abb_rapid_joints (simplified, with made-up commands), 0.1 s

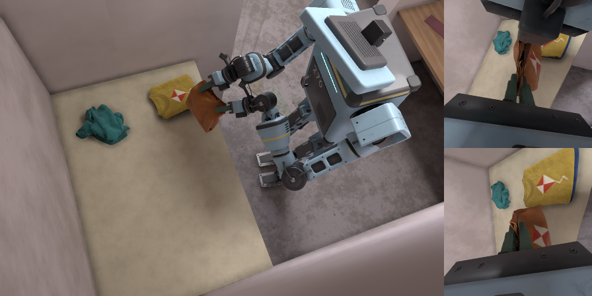R joints 35 1 -21 116 -10 -98 -88, 525 -153 254, 72 -7 -69, -68 -30 -67, 8. L joints 57 11 -64 112 10 -84 -6, 480 -49 249, 73 -30 -61, -68 -30 -67, 7. Torso joints 511. Base. Camera 798 610 1670, -19 -32 -93, -96 25 11
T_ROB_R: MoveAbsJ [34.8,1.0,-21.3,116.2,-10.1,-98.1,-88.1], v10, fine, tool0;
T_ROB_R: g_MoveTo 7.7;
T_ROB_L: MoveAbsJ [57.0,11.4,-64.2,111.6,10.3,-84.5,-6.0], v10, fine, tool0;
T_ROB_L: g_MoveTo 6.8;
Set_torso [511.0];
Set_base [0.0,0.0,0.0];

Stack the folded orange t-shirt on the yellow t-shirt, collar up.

T_ROB_R: MoveAbsJ [34.8,1.1,-21.3,116.2,-10.0,-98.2,-88.2], v400, fine, tool0;
T_ROB_R: g_MoveTo 6.3;
T_ROB_L: MoveAbsJ [56.9,11.3,-64.2,111.8,10.3,-84.6,-6.0], v300, fine, tool0;
T_ROB_L: g_MoveTo 5.8;
Set_base [8.4,-27.4,-3.6];
